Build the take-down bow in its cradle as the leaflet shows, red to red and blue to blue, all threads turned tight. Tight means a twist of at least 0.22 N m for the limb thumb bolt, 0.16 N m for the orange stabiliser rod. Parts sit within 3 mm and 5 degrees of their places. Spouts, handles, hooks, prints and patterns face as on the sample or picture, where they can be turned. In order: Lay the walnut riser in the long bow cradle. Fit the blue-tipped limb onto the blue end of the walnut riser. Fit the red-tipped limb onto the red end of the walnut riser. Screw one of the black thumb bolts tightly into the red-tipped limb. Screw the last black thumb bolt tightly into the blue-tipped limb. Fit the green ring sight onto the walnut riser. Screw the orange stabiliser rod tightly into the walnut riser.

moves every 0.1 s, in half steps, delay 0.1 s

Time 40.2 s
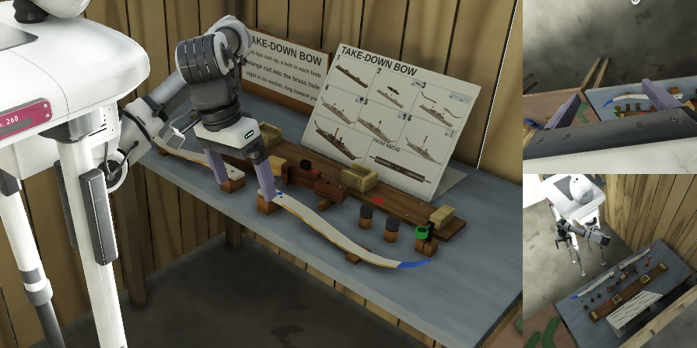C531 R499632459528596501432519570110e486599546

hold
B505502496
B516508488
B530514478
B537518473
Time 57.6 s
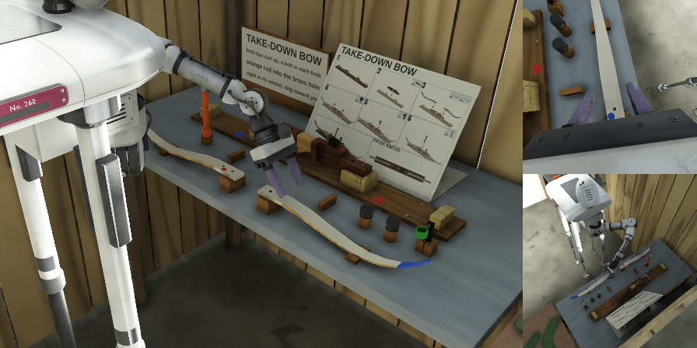C531 R522696555541583461432499427058e416617597

R539544463
R542548460e578506506
R542548460e578502503
R539544463e574500499
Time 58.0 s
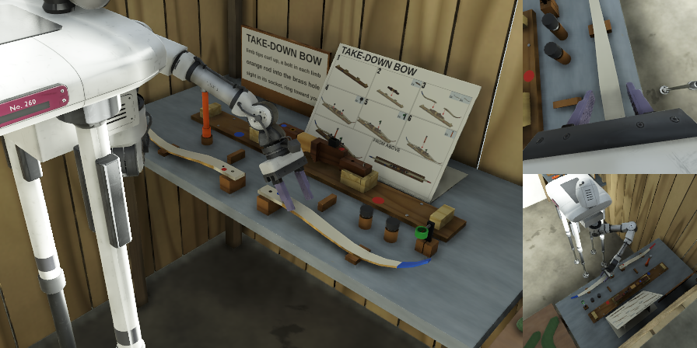C531 R529704549541583461432499427058e427618598

R530534471e557502498
R522524480e543502497
R512512489e524500497
Re507500499
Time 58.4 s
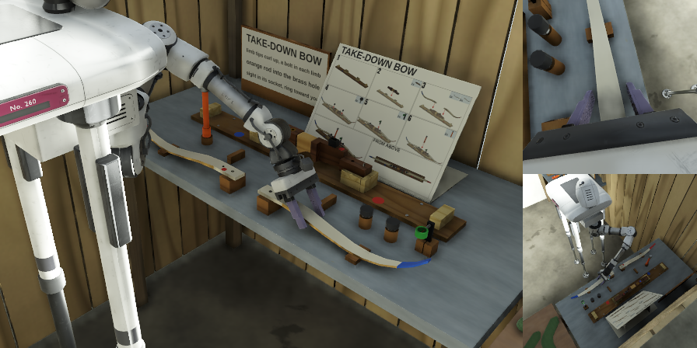C531 R535711543541583461432499427058e440619598

hold
hold
hold
R500500500500500500460
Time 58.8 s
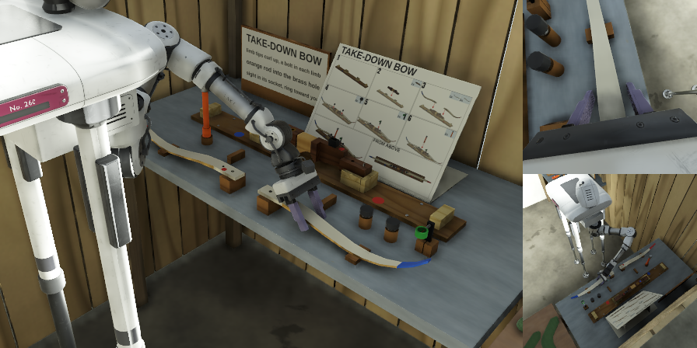C531 R536711543541583461432499427058e441619598

R500500500499500499460
R500500500499500499460
R500500500500500500500
R500500500500500500460
R500500500500500500490
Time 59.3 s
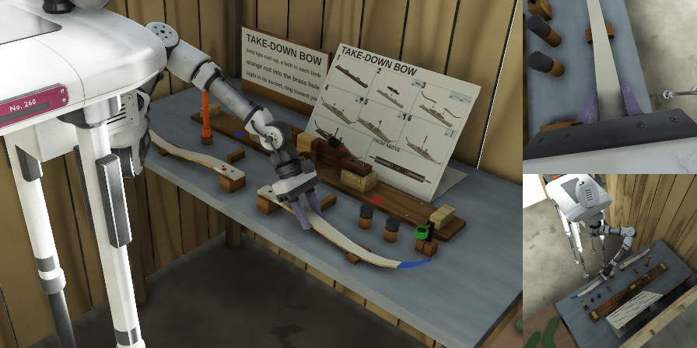C531 R536711543541582461432499427037e440619598

R497488503500500500490
R494468505501498501490e483478496
R491440511501496501500e463478498
R487412519501494501500e442488501
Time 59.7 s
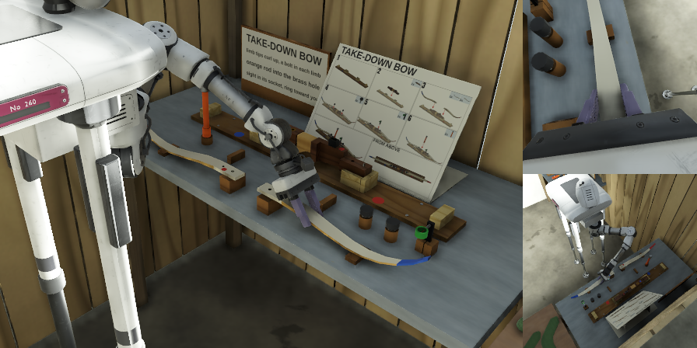C531 R535709543541582461432499426037e439618598

R481402530500484500500e421498501
R474406547500466500500e411496496
R471428561500444500500e410500492
R469456570499428501500e412516495
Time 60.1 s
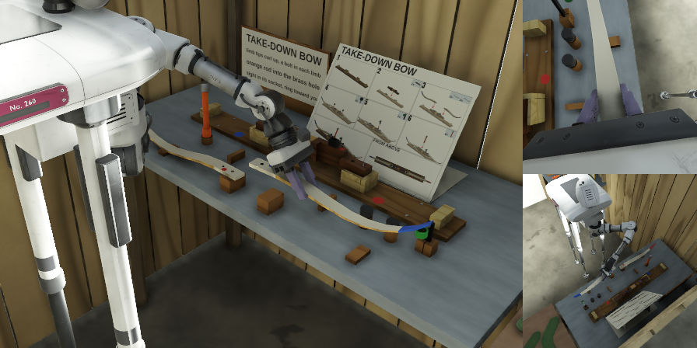C531 R532691549545583467442500419037e424616597

R467478574499420501500e428512491
R467484574500418500500e442514492
R466484576500418500500e458498489
R464484577500418500500e471488488
